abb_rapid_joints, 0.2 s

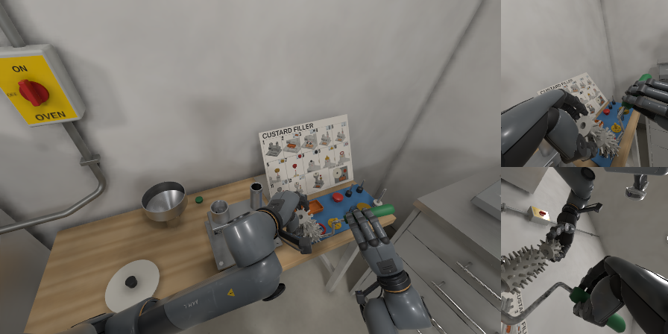R joints -14 8 -7 96 -28 61 7, 510 -170 228, 93 35 15, -30 43 85, 19, tips 17 25 123, 25 60 125, 6 60 125, -14 60 121. L joints 12 23 -50 131 -12 -69 68, 479 -36 229, 29 -45 -85, -94 1 -33, 45, tips 16 -16 123, 26 -79 125, 6 -76 124, -14 -43 56. Torso joints 705. Base. Camera 134 18 670, 75 16 -64, 21 -98 0
T_ROB_R: MoveAbsJ [-13.9,8.4,-6.6,95.9,-28.1,60.5,7.5], vmax, fine, tool0;
T_ROB_R: g_MoveTo 18.9;
T_ROB_R: Set_thumb [16.8,24.7,123.5];
T_ROB_R: Set_index [24.7,60.3,124.6];
T_ROB_R: Set_middle [5.6,59.9,124.7];
T_ROB_R: Set_ring [-13.7,60.1,121.2];
T_ROB_L: MoveAbsJ [11.5,23.1,-49.6,131.3,-12.1,-68.9,67.5], vmax, fine, tool0;
T_ROB_L: g_MoveTo 45.2;
T_ROB_L: Set_thumb [16.2,-15.7,123.2];
T_ROB_L: Set_index [26.5,-79.1,124.6];
T_ROB_L: Set_middle [5.6,-75.8,124.2];
T_ROB_L: Set_ring [-13.6,-43.0,56.0];
Set_torso [704.7];
Set_base [0.0,0.0,0.0];

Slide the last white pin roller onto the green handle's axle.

T_ROB_R: MoveAbsJ [-13.9,8.4,-6.6,96.0,-28.0,60.5,7.5], vmax, fine, tool0;
T_ROB_R: g_MoveTo 4.4;
T_ROB_R: Set_thumb [20.3,58.8,110.5];
T_ROB_R: Set_index [23.7,43.4,118.4];
T_ROB_R: Set_middle [5.6,48.7,120.4];
T_ROB_R: Set_ring [-13.8,55.4,119.5];
T_ROB_L: MoveAbsJ [11.3,22.7,-50.0,129.7,-12.9,-67.6,67.9], vmax, fine, tool0;
T_ROB_L: g_MoveTo 30.6;
T_ROB_L: Set_thumb [17.6,-30.6,121.3];
T_ROB_L: Set_index [25.6,-68.4,123.5];
T_ROB_L: Set_middle [5.6,-70.7,123.1];
T_ROB_L: Set_ring [-13.5,-43.0,55.9];
